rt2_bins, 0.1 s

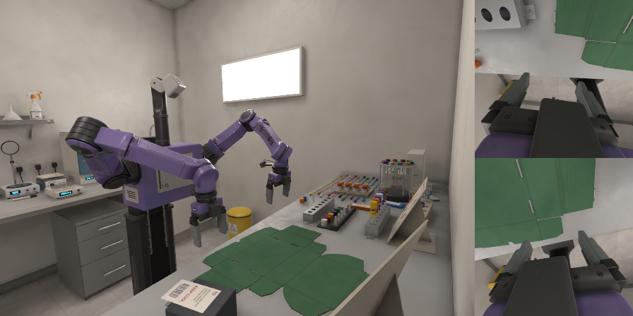R 467 -133 896, 0 7 -100, -10 -99 -7, 94. L 475 276 921, -19 14 -97, -22 -97 -10, 94. Base. Camera 1050 -680 1262, -63 76 -14, 77 64 -4

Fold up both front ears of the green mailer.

0 128 128 128 128 128 128 0 131 116 133 122 122 131 0 128 128 128
